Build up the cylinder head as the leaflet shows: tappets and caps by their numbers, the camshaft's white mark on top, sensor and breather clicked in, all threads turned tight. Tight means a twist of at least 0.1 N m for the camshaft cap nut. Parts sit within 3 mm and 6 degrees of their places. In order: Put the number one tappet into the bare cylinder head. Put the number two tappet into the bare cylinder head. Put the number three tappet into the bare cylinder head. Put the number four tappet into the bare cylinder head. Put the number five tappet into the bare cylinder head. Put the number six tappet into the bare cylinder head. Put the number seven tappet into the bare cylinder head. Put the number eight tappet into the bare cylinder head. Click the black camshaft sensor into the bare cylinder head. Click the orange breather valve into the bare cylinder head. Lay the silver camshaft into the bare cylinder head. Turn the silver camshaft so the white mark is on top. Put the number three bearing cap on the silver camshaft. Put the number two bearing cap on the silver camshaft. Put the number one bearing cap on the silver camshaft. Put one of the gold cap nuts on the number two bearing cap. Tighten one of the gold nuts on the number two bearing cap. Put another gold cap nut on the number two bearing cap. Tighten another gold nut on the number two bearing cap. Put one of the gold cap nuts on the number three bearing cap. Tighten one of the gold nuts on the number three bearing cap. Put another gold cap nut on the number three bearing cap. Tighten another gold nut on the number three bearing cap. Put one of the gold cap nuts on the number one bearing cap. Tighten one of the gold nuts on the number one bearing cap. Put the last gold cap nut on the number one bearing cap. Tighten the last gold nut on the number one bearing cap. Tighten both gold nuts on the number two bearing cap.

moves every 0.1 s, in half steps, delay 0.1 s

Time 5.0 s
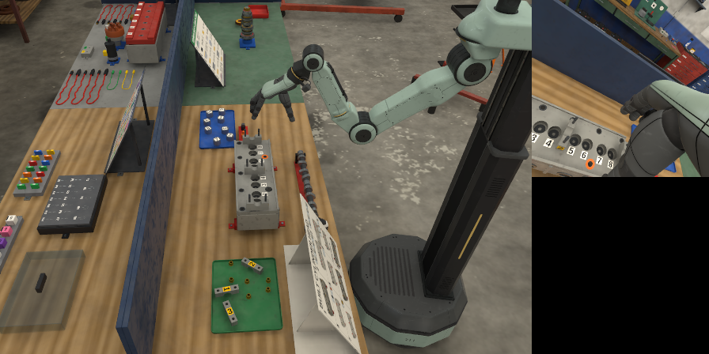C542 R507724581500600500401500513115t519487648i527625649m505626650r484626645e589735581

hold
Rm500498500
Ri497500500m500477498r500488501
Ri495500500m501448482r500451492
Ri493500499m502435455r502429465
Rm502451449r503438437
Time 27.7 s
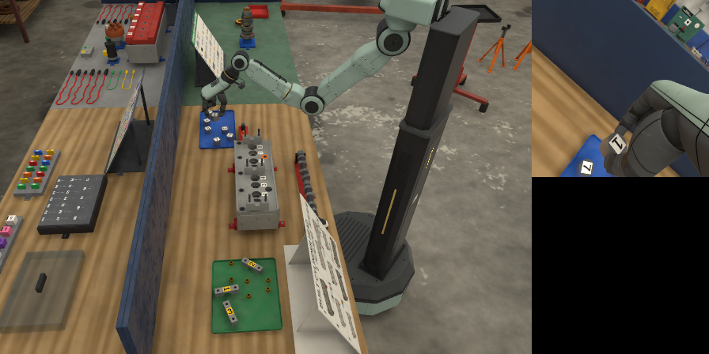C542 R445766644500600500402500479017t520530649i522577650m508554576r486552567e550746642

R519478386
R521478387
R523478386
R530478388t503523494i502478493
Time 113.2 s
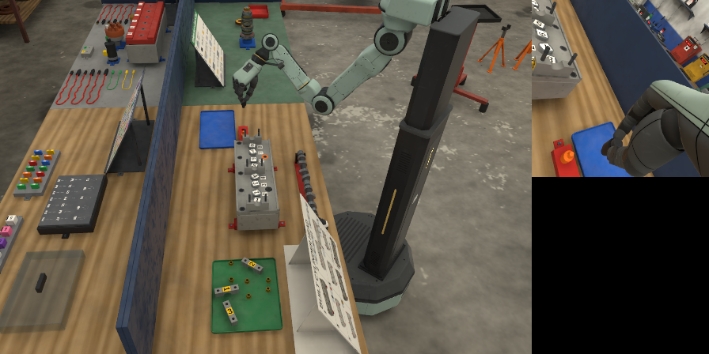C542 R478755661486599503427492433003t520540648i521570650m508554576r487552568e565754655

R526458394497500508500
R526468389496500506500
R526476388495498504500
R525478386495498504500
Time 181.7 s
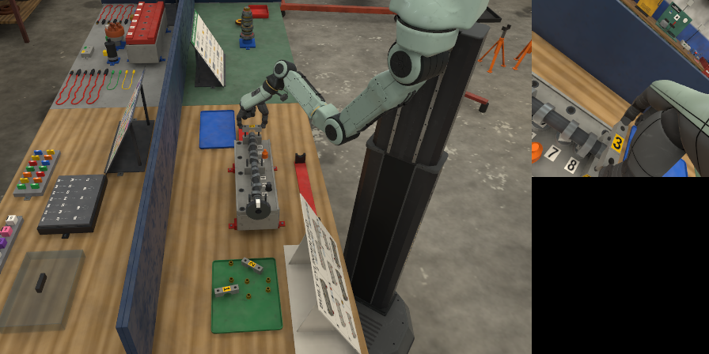C542 R487757614499600499400499491047t519512649i519602650m508554576r487551568e565714552

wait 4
R499498498
hold
hold
hold
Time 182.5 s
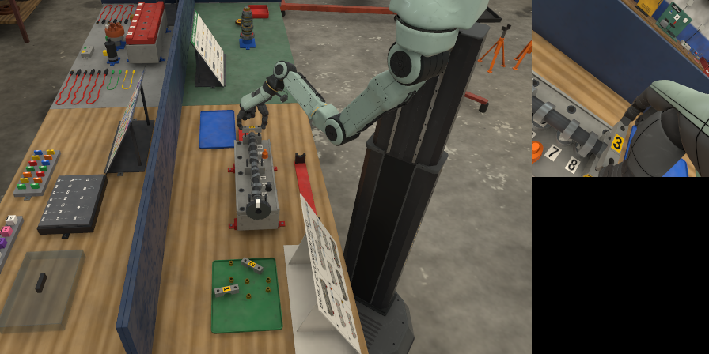C542 R487758614499600500400499491047t519512649i519602650m508554576r487551568e565714551

R500512500
R500526500
R499530498
R499524498
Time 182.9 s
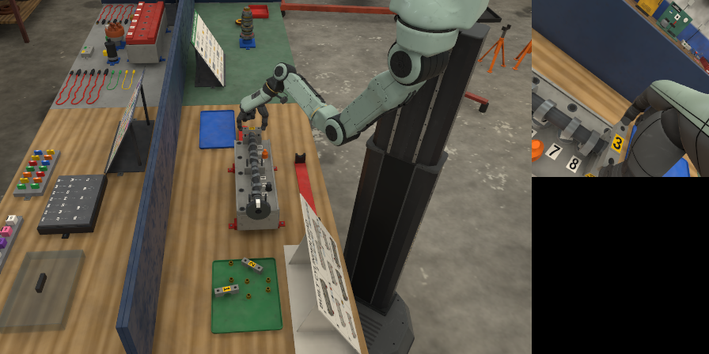C542 R487760614499600499400499491047t519512649i519602650m508554576r487551568e565715551

R499512498
hold
hold
Rt501521498i503479499
Rt501500500i500499500
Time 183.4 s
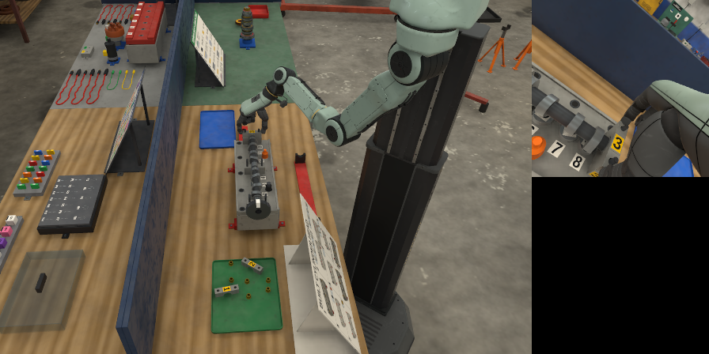C542 R487764614499600500400499491048t519511649i519602650m508554576r487551568e565715551

Rt500499500i500501500
hold
Rt500501500i500501500
Rt500501500
Rt500496500i500505500m500500501r500500501
Rt500491500i500509500m500499506r500498506
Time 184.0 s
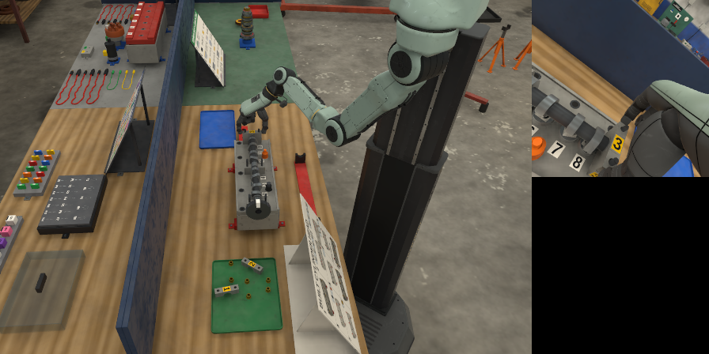C542 R487764613499600500400499491051t519509649i519604650m508554576r487551568e565715551

Rt501489499i501509500m500500507r500499506
Rt500495500i501504500m500500507r500499506
Ri501499500m500500507r500499506
Rt500502500m500499506r500499505
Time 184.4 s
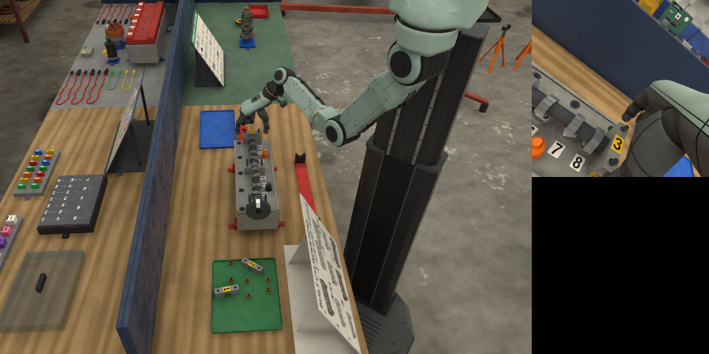C542 R487764613499600499400499491065t520499648i519613650m508553583r487550574e565715551

Ri500498500r500499504
Rm500500502
R500500500
Rr500500501
hold
R500488500t500503500i500497500
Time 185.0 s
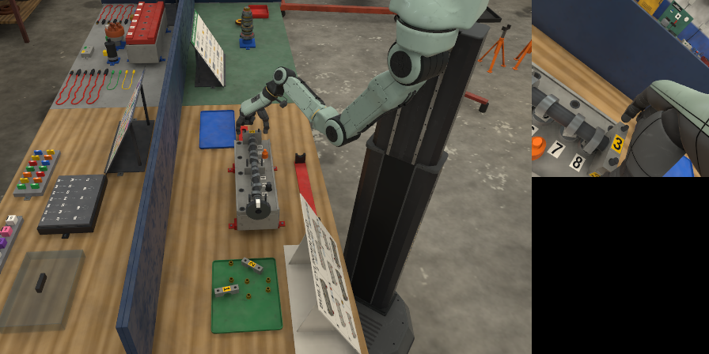C542 R487764613499600499400499491061t520501648i520611650m508553589r487549579e565715551

R500466500t500508501i500492501m500500499r500500498
R492448486500490500500t500502500i500499500m500500501r500499500
R479442457498476501500i500501500r500500501
R467450429497462499500m500500501r500500501
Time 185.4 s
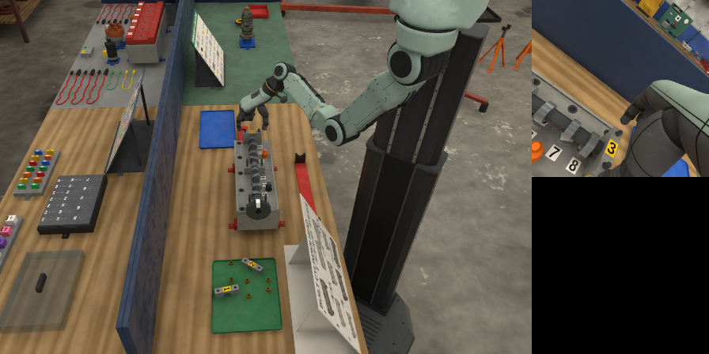C542 R486757612499600500401499488053t520506649i520605650m508553589r487548579e565714551

R461466408499452496500
R458480394499448496500
R458488390499446498500
R462494388499444498500
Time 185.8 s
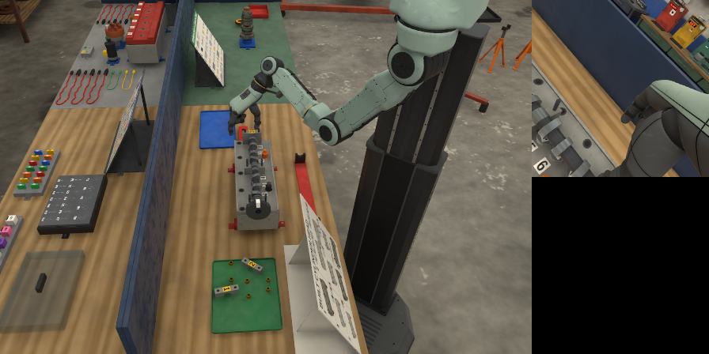C542 R478749593501600499410500456057t520504648i520608650m508553590r487548580e558713549

R466500389497444499500
R467508386498446501500
R470514383498446501500
R474520381498446501500
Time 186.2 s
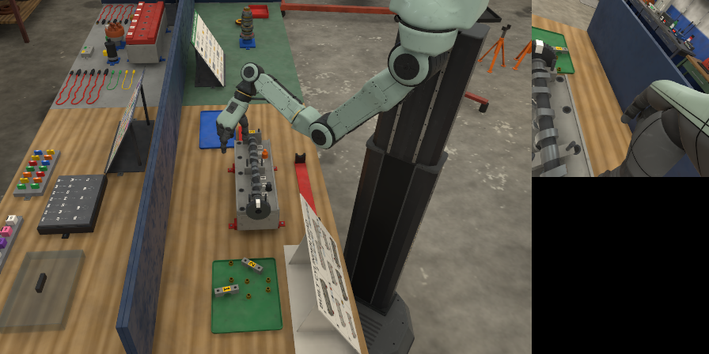C542 R471749569501600500435501424057t520504648i520608650m508553590r487548580e550712543

R477524383498446501500
R482530385497446499500
R485536386497446499500
R487542387499446496500
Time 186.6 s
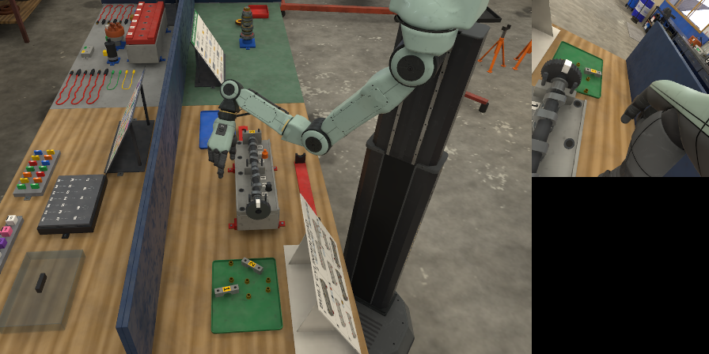C542 R466754543501600500472501404057t520504648i520608650m508553590r487548580e543711534

R494548389499446496500
R503554394499448496500
R513560399500450494500
R525560403502448493500
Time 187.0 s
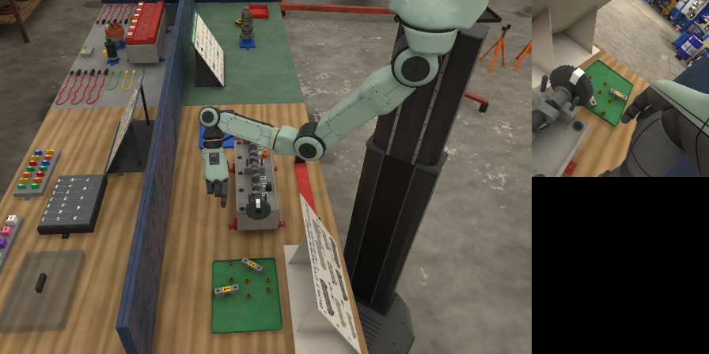C542 R465765519504600501513500401057t520504648i520608650m508553590r487548580e536709524

R537560407502448493500
R546558412503448492500
R553556416503448492500
R559554418503448492500
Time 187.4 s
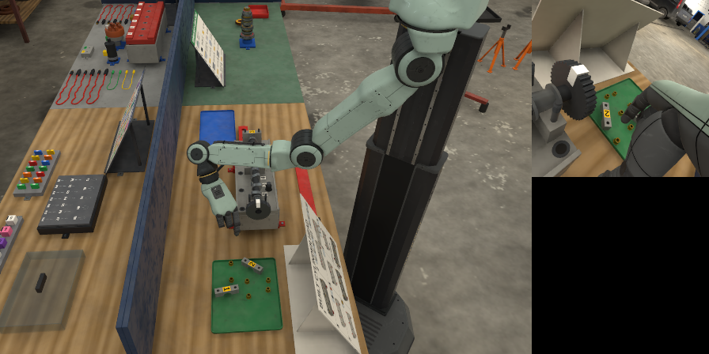C542 R473778499509599506551501414057t520504648i520608650m508553590r487548580e532708512

R562554421505450492500
R556546434506456493500
R544532451505466496500
R525518471502480499500
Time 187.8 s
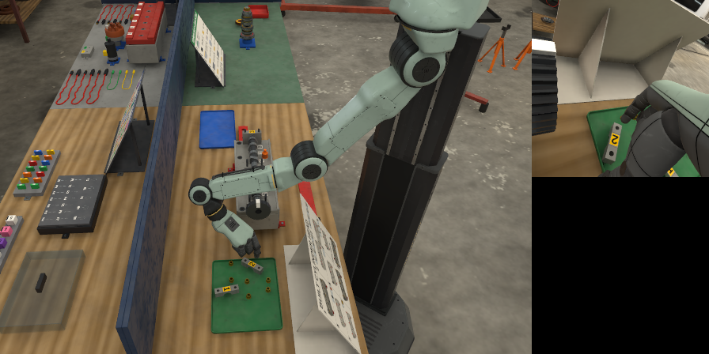C542 R486790482511598514579500439057t520504648i520608650m508553590r487548580e533708499

R511508489
hold
hold
hold
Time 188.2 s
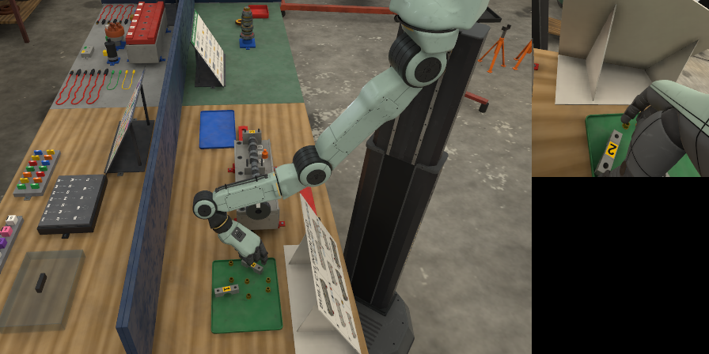C542 R489792478510598516585500447058t520504648i520608650m508553590r487548580e535709496

R502510495
R507522491
R507532491
R506538493
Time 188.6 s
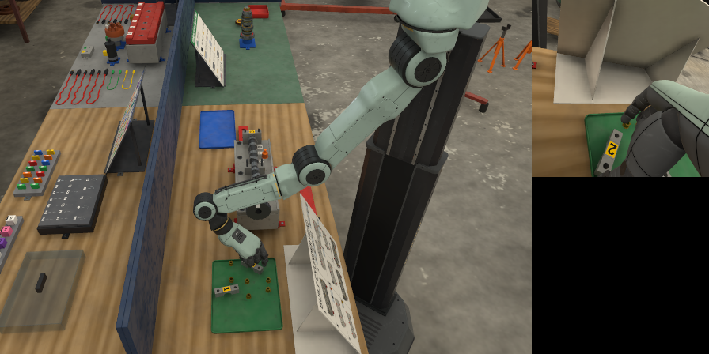C542 R490795478510598516584500446058t520504648i520608650m508553590r487548580e534709495

R503534497
R499524498500500500500
R500512500
R500504500
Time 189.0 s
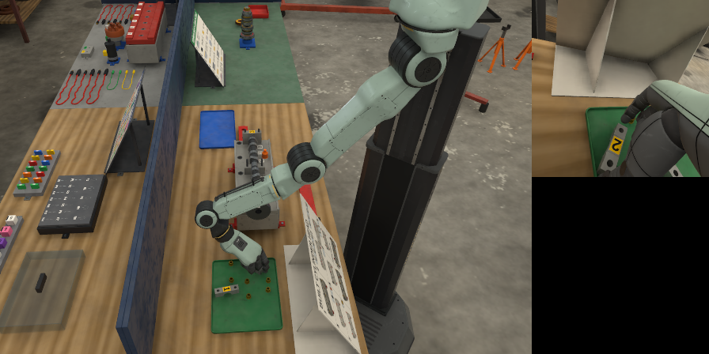C542 R491802477511598516584500446058t520504648i520608650m508553590r487548580e529705494

hold
hold
R500500500500498500500t500503500i500499500
Rt500506500i500495500
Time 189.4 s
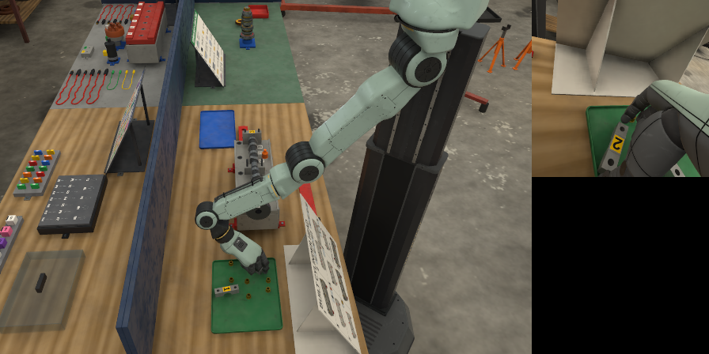C542 R491803477510598516585500447058t520504648i520608650m508553590r487548580e529704494

Rt500506500
Rt500506500i500495500
Rt500505500i500495500
Rt500506500i500494500m500500499
Rt501521499i502479499m500500497r500500497
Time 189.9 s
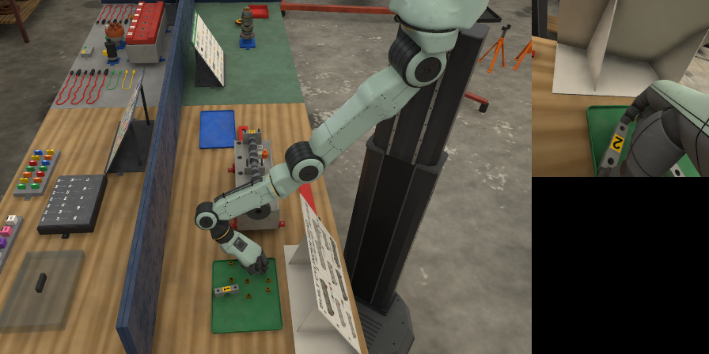C542 R490803477510598516585500447049t520510648i519604650m508553590r487548580e528704494

R500496500500502500500t502535495i503466495m500499496r500500496
R500484500t502539493i504461493m500500496
R500470500t503541492i504460492m500500496r500500496
R502462499500502500500m500500496
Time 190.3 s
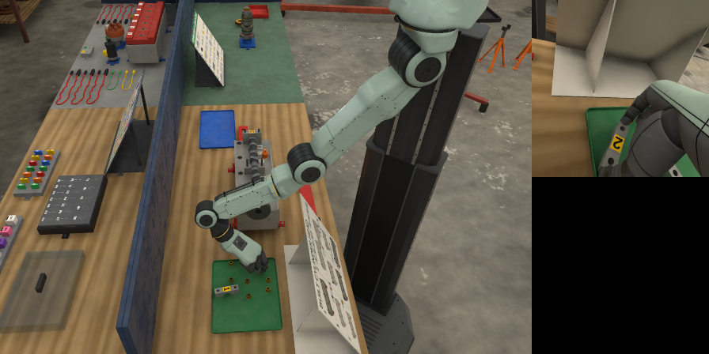C542 R490800477510598516585500447046t519512649i519602650m508552585r487548576e530706494

R500462500500510500500m500500496r500500497
R495464504500526500500m500500496r500501497
R490466508499544498500
R483466513499556498500t502540492m500500496r500501497
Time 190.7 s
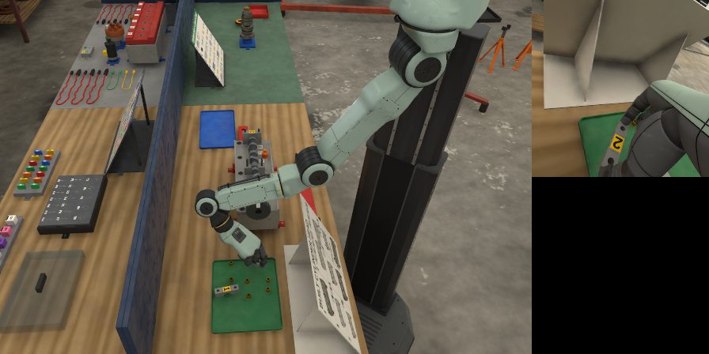C542 R490792477512598515576500435046t520512649i519602650m508552580r487549572e537711497

R478464515500562500500
R473464519500562500500m500501497r500501497
R472464521500562500500
R468464523500564500500
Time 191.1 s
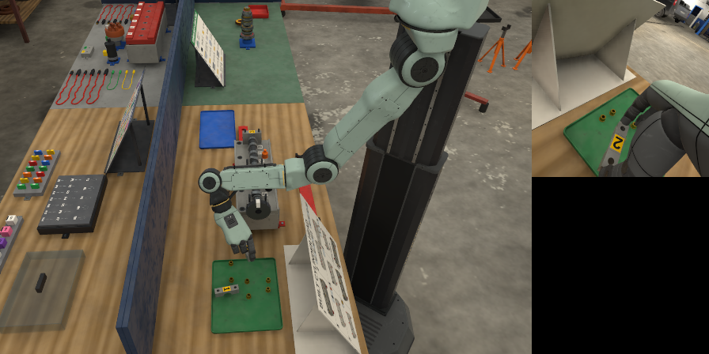C542 R485784480518598507539500408046t519512649i519602650m508553577r487550569e542715504

R467466525500564500500m500501499r500501499
R463466527500562500500
R463466527500562500500
R461466528500562500500
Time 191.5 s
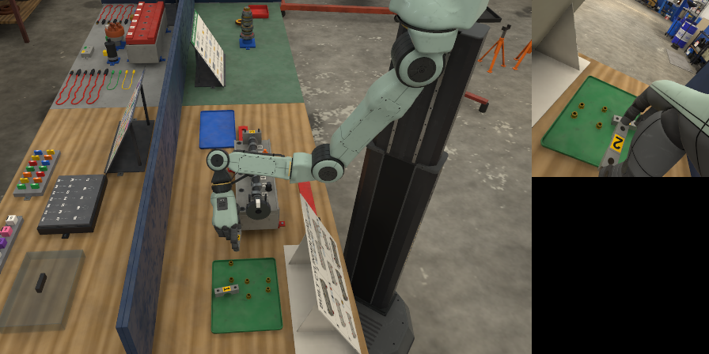C542 R477776485519598498491500400047t519512649i519602650m508554576r487551568e549718510

R459466528500562500500
R459466528500562500500
R459468528501562502500
R458468531501562502500
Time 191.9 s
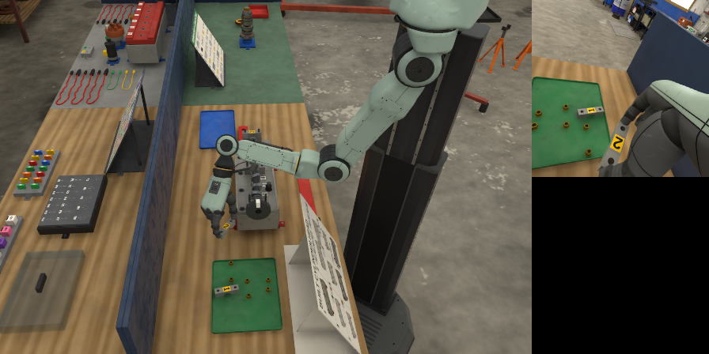C542 R468769491517598489446500416047t519512649i519602650m508554576r487551567e554721513

R458468529500562500500
R458470529500562500500
R459474528501564502500
R459478528503564501500
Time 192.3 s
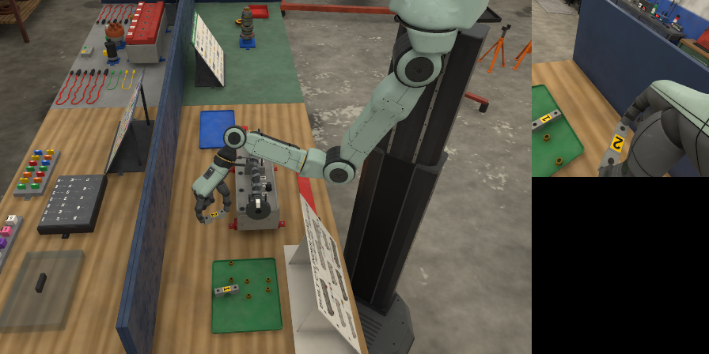C542 R458762498510598482413500451047t519512649i519602650m508554576r487551567e559723513

R459480528503562501500
R461486526502562499500
R462494525502562499500
R462502525503562501500
